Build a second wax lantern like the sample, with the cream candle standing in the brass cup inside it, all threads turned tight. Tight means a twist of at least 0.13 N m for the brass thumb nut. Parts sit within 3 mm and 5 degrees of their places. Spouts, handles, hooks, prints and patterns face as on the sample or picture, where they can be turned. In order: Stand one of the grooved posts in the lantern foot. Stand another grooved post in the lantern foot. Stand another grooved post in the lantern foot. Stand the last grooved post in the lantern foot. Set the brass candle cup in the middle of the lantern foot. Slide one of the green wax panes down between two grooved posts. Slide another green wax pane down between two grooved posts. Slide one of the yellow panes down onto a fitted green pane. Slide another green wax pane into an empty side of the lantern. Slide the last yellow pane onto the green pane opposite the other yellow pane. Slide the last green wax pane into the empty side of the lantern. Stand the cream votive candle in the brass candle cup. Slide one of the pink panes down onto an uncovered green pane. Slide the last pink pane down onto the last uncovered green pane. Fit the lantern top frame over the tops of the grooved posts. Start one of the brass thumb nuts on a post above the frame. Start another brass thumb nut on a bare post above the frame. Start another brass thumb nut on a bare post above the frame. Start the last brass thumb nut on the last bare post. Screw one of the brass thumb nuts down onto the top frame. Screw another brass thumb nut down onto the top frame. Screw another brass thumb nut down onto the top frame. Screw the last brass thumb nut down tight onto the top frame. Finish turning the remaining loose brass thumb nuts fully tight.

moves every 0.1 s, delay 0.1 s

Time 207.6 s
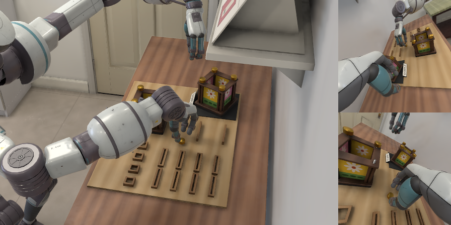C538 R514765554500600503559497581033t521531653i534585655m509585655e406729473 L527736645499600500471500596029t521467653i534417655m509417654e434711732

hold
hold
R500505500
R500509499499500500500
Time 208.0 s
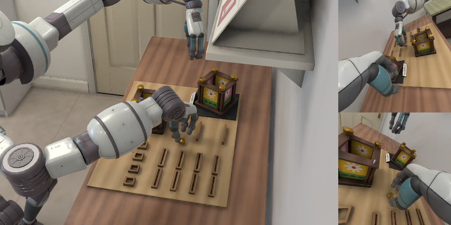C538 R514765554500600503558497581033t521531653i534585655m509585655e406729473 L527736645499600500471500596029t521467653i534417655m509417654e434711732

R500511499
R500509500
R500510500
R500509500
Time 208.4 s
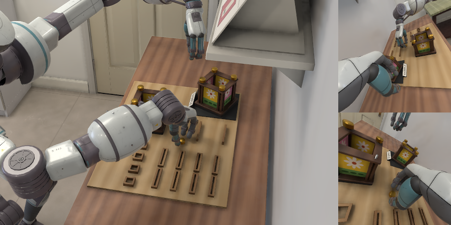C538 R514770553500600503558498581033t521531653i534585655m509585655e406731473 L526736645499600500471500596029t521467653i534417655m509417654e434711732

hold
hold
R500500500t500502500i500497500m500498500
Rt500506500i500493500m500494500
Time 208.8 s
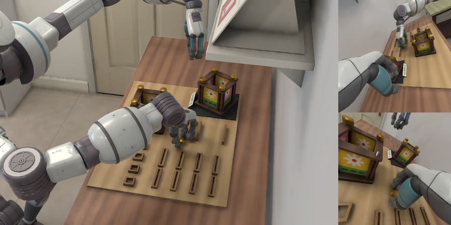C538 R514772553500600503558498581033t521531653i534585655m509585655e405732473 L526736645499600500471500596029t521467653i534417655m509417654e434711732

Rt500509500i500491500m500491500
Rt500511500m500490500
Rt500504500i500493500m500494500
Rt501501499i499497499m500499499
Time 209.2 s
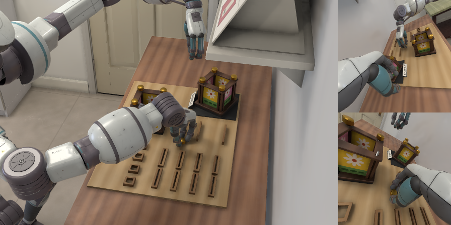C538 R514772553500600502558498581017t521539654i534577655m509576655e405732473 L526736645499600500471500596029t521467653i534417655m509417654e434711732

Rt501505498i499495498m500498498
Rt501510497m500497498
hold
Ri499495499
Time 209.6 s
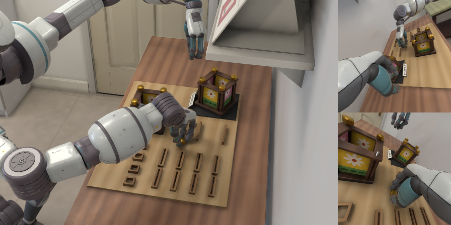C538 R514772553500600502558498581016t521539653i534575655m509575654e405732473 L526736645499600500471500596029t521467653i534417655m509417654e434711732

hold
hold
R500493500
R500485500e501489501
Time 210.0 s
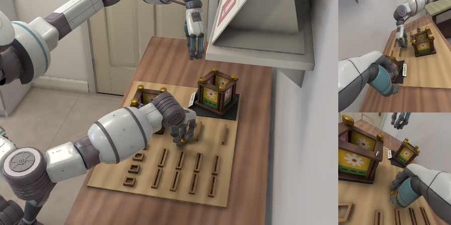C538 R514772553500600502558498581016t521539653i534575655m509575654e405732473 L526736645499600500471500596029t521467653i534417655m509417654e434711732

R499474501e502483502
R497466502e500481501
R493460506e501479502
R488457510e498477500
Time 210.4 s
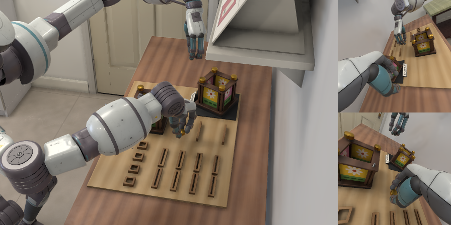C538 R513760554500600502558498581016t521539653i534575655m509575654e406726474 L526736645499600500471500596029t521467653i534417655m509417654e434711732

R480461516501499500500t502510498i499494498e497479498
R473467521i499493498m499496499e495482496
R469476525t502512497e494484495
R468483526e494486495
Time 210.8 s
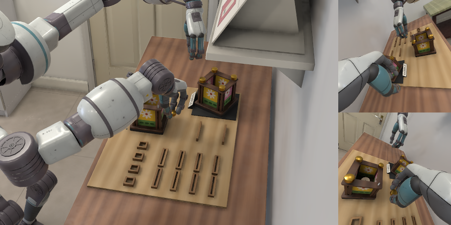C538 R504744562500600503558497582015t521539653i534575655m509575654e404718472 L526736645499600500471500596029t521467653i534417655m509417654e434711732

R473490522e495490496
R481493516m500496498e496493497
R490497508501499501500
R497500502
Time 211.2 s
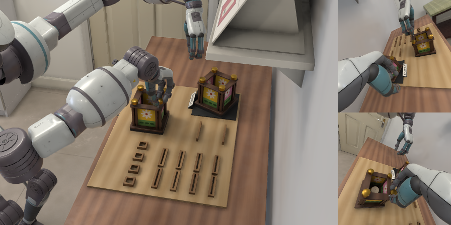C538 R494740570501600503558497582015t521540653i534575655m509575654e401712470 L526736645499600500471500596029t521467653i534417655m509417654e434711732

Rt502509498m500497499
Rt501508498i499494498m500498499
Li500499500
Lt518492500i501484501m500494502
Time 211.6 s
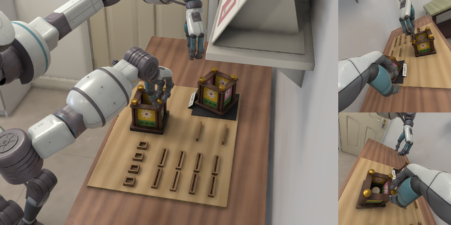C538 R494740570500600504557497582015t521539653i534575655m509575654e401713470 L527736645499600500471500596029t521467653i534417655m509417654e434711732

Lt549471490i503456497m500473506
Lt560449472i504425479m499432498
Lt542434453i502433471m498417481
Lt502432447i500458472m497437473
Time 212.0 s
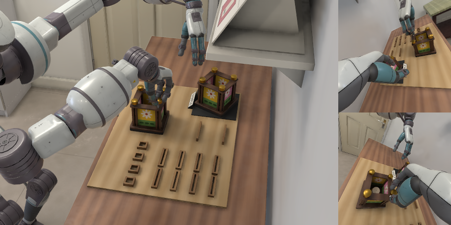C538 R494740570500600504557497582015t521539653i534575655m509575654e401713470 L526736645499600500471500596049t581428636i538353645m509364659e434711732

Lt485456465i500481483m498469479
Lt485481487i500491490m499487489
Lt492496499m500491491
L499501500m500493493
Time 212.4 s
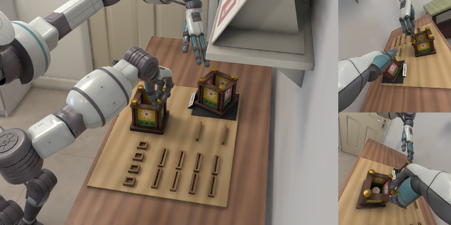C538 R494740570500600504557497582015t521539653i534575655m509575654e401713470 L526736645499600500471500596033t576373592i537324621m507316632e434711732

R500501499498500502500 L492504499500501499500t499500500
R500502498497500503500 L484508498500501498500t498499500i500501501
R500504499497500503500 L473515497501502496500t498499500i500499500
R500505500 L463520496501502495500i500499500
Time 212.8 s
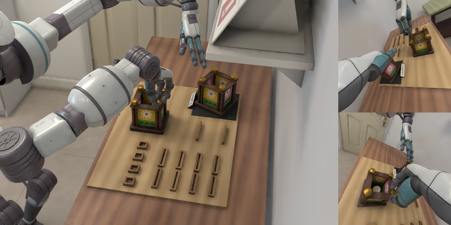C538 R494741569497600501557501582015t521539653i534575655m509575654e402712472 L522739644501600500472500596036t574373592i537324620m507310626e432715734

R500506500t502509498i498494498 L458522495501503495500
R500506500500502499500m500497499 L457523495501503495500
R500504500501513498500 L457524495501503495500
R499501500502525497500t502510497e486481487 L457524495502502495500
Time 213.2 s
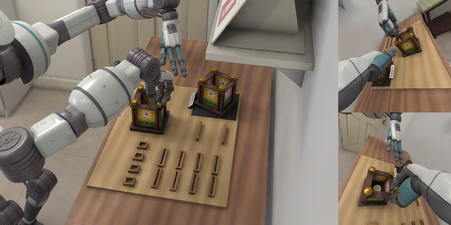C538 R494743570497600500560502580016t521539653i534575655m509575654e402713472 L505749642510599502476501597036t573372592i537322619m507310626e425738740

R499499500501533497500t502511497i499493498 L461522494502502496500e484540502
R499499500500537499500t502512497m500497499 L467521493501502496500
R500499501500539500500e497473507 L474523489501502497500
R500499501500541500500 L482527483
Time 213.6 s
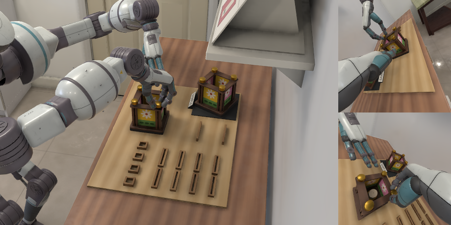C538 R493743570499600502591500541015t521540653i534575655m509575654e397702469 L489758640518598504478500598036t573372592i537322619m507310626e418758740

R500499500500543499500 L489528478
R500500500499546499500e511468531 L493524479
R500499501499550500500e516468541 L495519483
R500499501499552500500e519471548 L498511491
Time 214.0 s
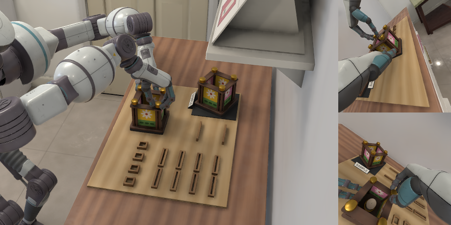C538 R493743570501600502597499477015t521539653i534575655m509575654e399691477 L484769631518598505479499598036t573372592i537322619m507310626e416761741

R501500500498552500500 L500505497
R500499500498551500500e523485555
R500500500498550501500
R500499500499543501500e520500545
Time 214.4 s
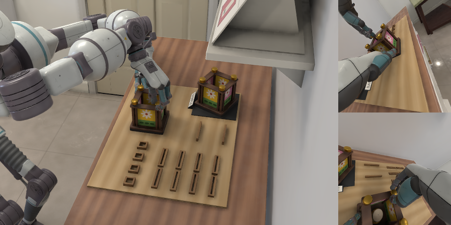C538 R493743570503600501555499416015t521539653i534575655m509574654e408682497 L484771630518598504479499598036t573372592i537322619m507310626e417761741

R500500500499533501500t502510497i499495498m500498499
R500500500499519501500t501503500i500498500m500499500 L500499499
R500500499499507501500t501500500i500501500m500501500
Rt501500500i500501500
